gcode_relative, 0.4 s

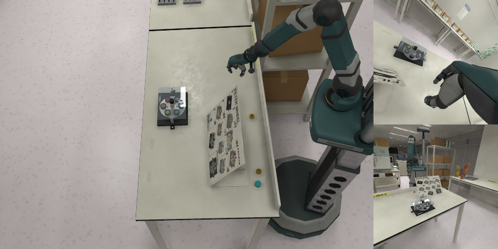R 533 -101 1179, -5 -2 -100, 98 -19 -4, 25, tips 15 19 124, 15 74 126, 6 44 74. Base. Camera 341 1030 2565, 21 -48 -85, -95 -31 -6

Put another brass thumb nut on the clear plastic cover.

G91 G1 X-60.9 Y-7.5 Z-45.4 A-2.0 B0.5 C0.3 S24.1
